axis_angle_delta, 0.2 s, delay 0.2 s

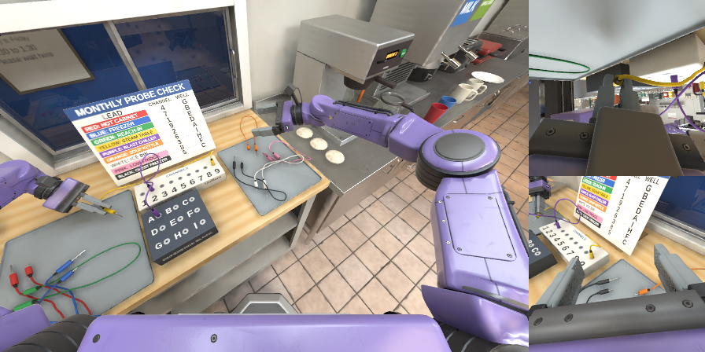R 669 20 221, 19 93 -31, 97 -14 19, 94. L 406 519 71, -13 -75 -64, 91 -35 22, 12. Base. Head 0 52. Camera 125 0 596, 62 0 -78, 0 -100 0

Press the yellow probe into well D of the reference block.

right position: 0.0 0.0 0.0; rotation: -0.71 0.03 -0.70 0.1
left position: -0.6 -0.9 4.3; rotation: 0.02 -0.69 -0.72 41.7; gripper: 0.0
base: 0.0 0.0 0.0
head: 0.0 -0.1
